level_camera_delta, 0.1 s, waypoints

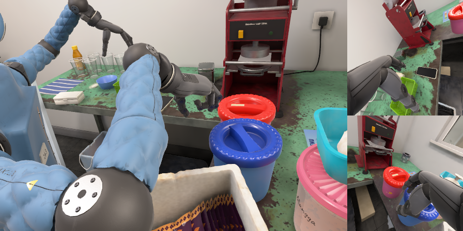R 31 304 536, 6 96 28, 96 -13 24, 46, tips 17 15 123, 26 77 125, 6 78 124, -13 40 66. L -265 248 998, 0 100 0, -91 0 -41, 96, tips 17 13 122, 29 -106 123, 6 -107 125, -18 -107 121. Camera 531, -5 51 86, 99 11 0

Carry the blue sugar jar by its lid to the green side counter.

R524501484497499500496t500505500i500498500m500498500r500500501 L500501500500500500500
